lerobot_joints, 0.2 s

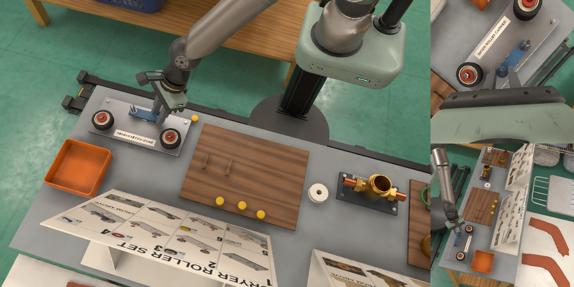R joints 25 40 -26 103 51 20 136, 476 -435 43, 31 -30 -90, -69 -72 0, 25. Torso joints 530. Camera 887 -168 843, -42 -10 -90, -30 95 3
{"j1.pos": 25.1, "j2.pos": 40.5, "j3.pos": -26.4, "j4.pos": 102.9, "j5.pos": 51.2, "j6.pos": 20.4, "j7.pos": 136.3, "grip.pos": 23, "t1.pos": 529.5}

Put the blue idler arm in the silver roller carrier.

{"j1.pos": 25.8, "j2.pos": 40.9, "j3.pos": -25.4, "j4.pos": 103.2, "j5.pos": 51.9, "j6.pos": 19.3, "j7.pos": 135.3, "grip.pos": 11, "t1.pos": 529.6}
